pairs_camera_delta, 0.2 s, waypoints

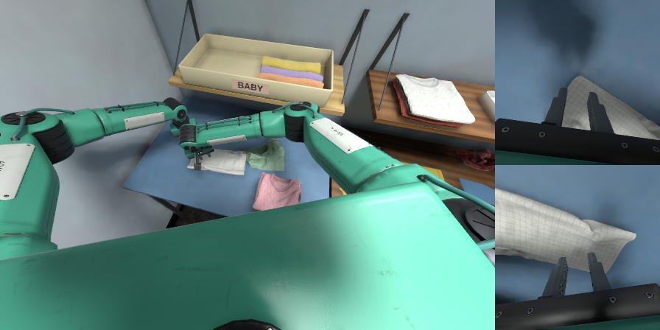R -201 -43 778, 0 26 97, -94 32 -9, 30. L -285 -128 835, 0 43 90, 96 -27 12, 30. Base. Camera 747, 0 -50 -87

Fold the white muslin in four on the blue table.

R: position x=-25 y=+1 z=-1 rotation rx=+0.9 ry=+2.9 rz=+7.0 | L: position x=+0 y=-1 z=-1 rotation rx=-0.1 ry=+3.8 rz=+6.5 | base forward=+0 left=+0 turn_left=+0.0
